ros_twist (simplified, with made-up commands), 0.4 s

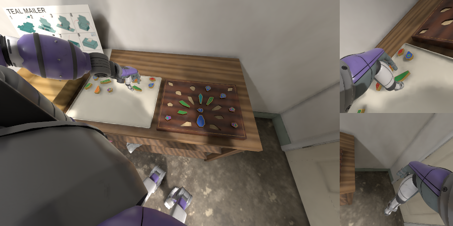R 402 -359 342, 1 0 -100, 99 -17 0, 96, tips 15 -12 123, 21 106 124, 4 106 125, -13 107 122. L 363 451 40, 0 -1 -100, -99 -14 0, 25, tips 15 -19 124, 16 -74 126, 6 -43 74, -10 -40 66. Base. Head 37 62. Camera 137 39 516, 38 29 -88, 61 -79 0

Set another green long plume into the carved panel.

right_twist: {linear: {x: 0.000, y: 0.000, z: 0.000}, angular: {x: 0.00, y: 0.00, z: 0.00}}
right_gripper: {position: 0.096}
right_thumb: {thumb_x: 0.000, thumb_y: 0.000, thumb_z: 0.000}
right_index: {index_x: 0.000, index_y: 0.000, index_z: 0.000}
right_middle: {middle_x: 0.000, middle_y: 0.000, middle_z: 0.000}
right_ring: {ring_x: 0.000, ring_y: 0.000, ring_z: 0.000}
left_twist: {linear: {x: -0.001, y: 0.000, z: -0.010}, angular: {x: 0.00, y: 0.00, z: 0.00}}
left_gripper: {position: 0.017}
left_thumb: {thumb_x: 0.001, thumb_y: -0.014, thumb_z: 0.000}
left_index: {index_x: 0.000, index_y: 0.015, index_z: 0.000}
left_middle: {middle_x: 0.000, middle_y: 0.000, middle_z: 0.000}
left_ring: {ring_x: 0.000, ring_y: 0.000, ring_z: 0.000}
cmd_vel: {linear: {x: 0.000, y: 0.000}, angular: {z: 0.000}}
head: {pan: 0.00, tilt: 0.00}
